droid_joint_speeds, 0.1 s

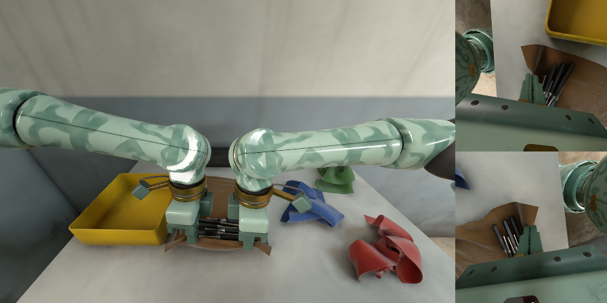R joints 120 22 -97 114 141 -100 34, 406 -45 900, -15 1 -99, -99 8 15, 1. L joints 133 24 -112 114 144 -88 10, 418 78 901, -16 2 -99, 98 -8 -16, 2. Torso joints 188. Base. Head 0 32. Camera 226 0 1242, 85 0 -52, 0 -100 0

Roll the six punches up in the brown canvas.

[-0.04, -0.05, -0.01, -0.44, 0.38, -0.22, -0.30, 1.00, -0.11, -0.06, 0.00, -0.46, 0.39, -0.29, -0.28, 1.00, 0.000, 0.000, 0.000, 0.00, 0.00, 0.00]
